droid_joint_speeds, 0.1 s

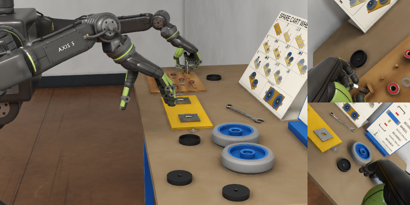R joints 109 89 -91 117 89 -71 15, 418 -375 128, 0 -1 -100, 97 25 0, 96, tips 15 -12 123, 21 106 124, 4 106 125, -13 107 122, -28 104 102. L joints 74 50 -65 74 68 -63 15, 634 334 25, 0 0 -100, -99 13 0, 10, tips 17 -29 106, 17 -65 108, 6 -43 74, -10 -40 66, -21 -39 59. Torso joints 332. Base. Camera 336 -1546 508, 8 95 -31, 100 -9 -2

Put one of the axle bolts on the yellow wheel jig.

[0.00, 0.00, 0.00, 0.00, 0.00, 0.00, 0.00, 0.00, 0.000, 0.000, 0.000, 0.000, 0.000, 0.000, 0.000, 0.000, 0.000, 0.000, 0.000, 0.000, 0.000, 0.000, 0.000, 0.00, 0.00, 0.00, 0.00, 0.00, 0.00, 0.00, 0.95, 0.000, -0.051, 0.000, 0.012, 0.052, 0.001, 0.000, 0.000, 0.000, 0.000, 0.000, 0.000, 0.000, 0.000, 0.000, 0.000, 0.000, 0.000, 0.00]
